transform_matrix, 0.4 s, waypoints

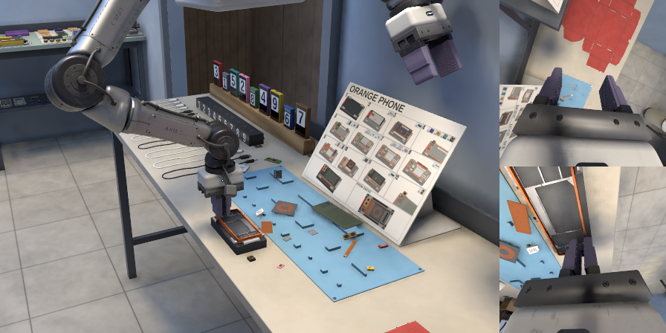R 192 -233 52, 0 0 -100, -26 -97 0, 9. L 624 -116 442, 56 0 -83, -1 -100 -1, 63. Base. Camera 1060 -900 645, -69 60 -41, 66 75 0
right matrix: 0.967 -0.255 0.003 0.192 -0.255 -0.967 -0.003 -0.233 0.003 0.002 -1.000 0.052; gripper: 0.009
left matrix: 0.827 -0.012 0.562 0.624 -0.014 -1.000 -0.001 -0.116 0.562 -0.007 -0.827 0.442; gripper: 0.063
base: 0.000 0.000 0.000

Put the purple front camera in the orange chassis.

right matrix: 0.967 -0.254 0.001 0.193 -0.254 -0.967 -0.002 -0.232 0.002 0.002 -1.000 0.048; gripper: 0.006
